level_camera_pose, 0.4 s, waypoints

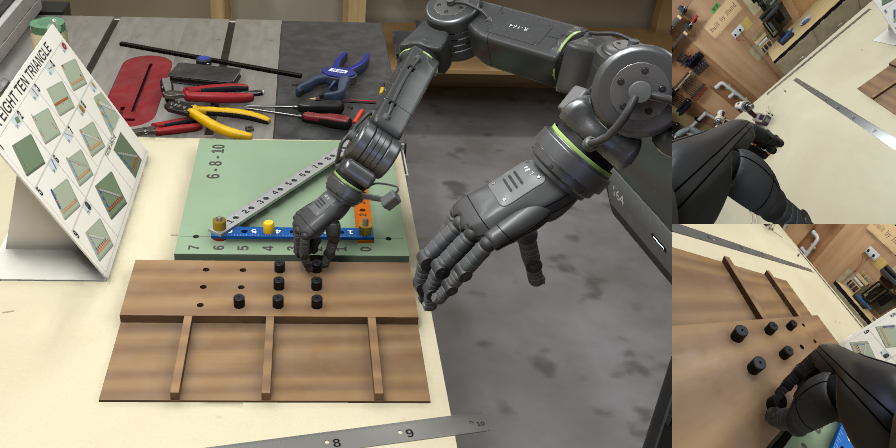R -5 797 1118, 0 100 0, -89 0 -45, 6, tips 13 25 105, 13 51 106, 5 36 62, -8 34 55, -18 33 50. L 137 436 593, 0 100 0, 98 0 18, 81, tips 13 10 103, 18 -89 104, 3 -90 105, -11 -90 102, -24 -88 86. Base. Camera 829, 2 54 84, 100 -3 0
R499699530500600500411500455006t500500500i500500500m500500500r500500500l500500500 L534609398500600500598500518081t500500500i500500500m500500500r500500500l500500500 B500500500

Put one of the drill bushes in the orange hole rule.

R501688534500600500411500455000t501513496i502486495m500500495r500500496l501500496
